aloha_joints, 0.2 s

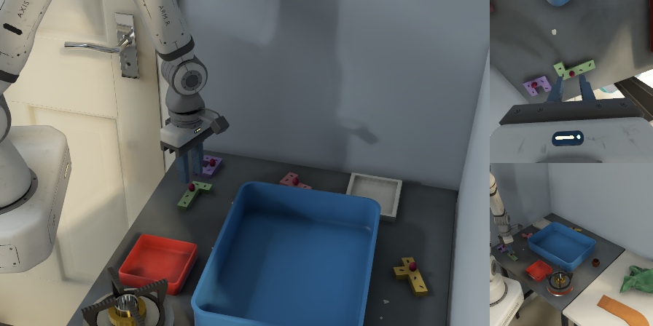R joints -21 29 134 -1 17 62, 411 135 837, 1 0 -100, -64 -77 -1, 30. Torso joints 501. Base. Camera 445 -1052 1672, 5 82 -57, 100 -6 0
[-0.371, 0.508, 2.333, -0.013, 0.289, 1.080, 0.28, 0.501, 0.000, 0.000, 0.000]

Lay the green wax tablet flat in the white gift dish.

[-0.363, 0.560, 2.332, -0.018, 0.237, 1.075, 0.28, 0.501, 0.000, 0.000, 0.000]
